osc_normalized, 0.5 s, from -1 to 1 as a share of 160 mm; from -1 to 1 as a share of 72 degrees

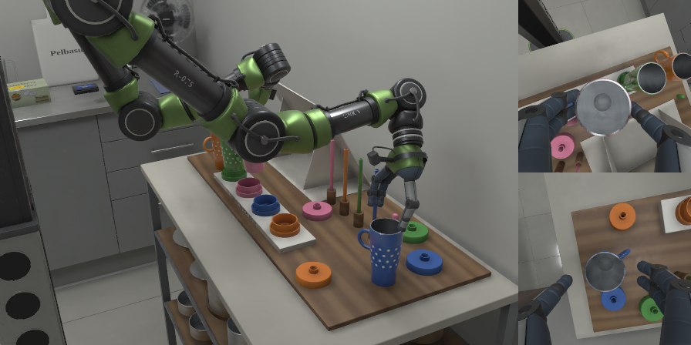R 623 -277 1086, -26 3 -96, 9 100 0, 91, tips 0 -55 145, 12 54 146, -12 54 147. L 513 227 1128, -25 24 -94, 44 89 11, 64, tips 0 39 145, 12 -41 146, -12 -42 146. Base. Camera -38 -1155 1698, 35 83 -43, 91 -40 -4

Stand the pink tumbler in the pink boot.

[-0.002, 0.002, 0.001, 0.000, 0.000, 0.000, -0.45, 0.000, 0.000, 0.000, 0.000, 0.000, 0.000, 0.000, 0.000, 0.000, -0.003, 0.009, -0.095, -0.006, 0.109, -0.068, 0.23, 0.000, 0.000, 0.000, 0.000, 0.000, 0.000, 0.000, 0.000, 0.000, 0.000, 0.000, 0.000]
